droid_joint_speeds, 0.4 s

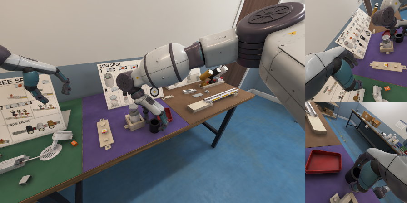R joints 145 21 -121 97 -62 102 15, 666 -99 846, -1 -1 -100, -64 -77 1, 61, tips 21 17 153, 33 99 155, 9 98 154. L joints 120 67 -63 109 90 -74 7, 725 311 1028, -1 0 -100, -82 57 1, 58, tips 21 -19 153, 33 -97 154, 9 -98 154. Torso joints 292. Base. Camera 262 -16 1260, 82 -15 -56, -18 -98 0

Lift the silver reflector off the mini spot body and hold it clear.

[0.02, 0.00, 0.01, 0.00, 0.01, 0.02, 0.00, 0.49, 0.000, 0.000, 0.000, 0.000, 0.000, 0.000, 0.000, 0.000, 0.000, 0.00, 0.00, 0.00, 0.00, 0.00, 0.00, 0.00, 0.51, 0.000, 0.000, 0.000, 0.000, 0.000, 0.000, 0.000, 0.000, 0.000, 0.000, 0.000, 0.000, 0.000]
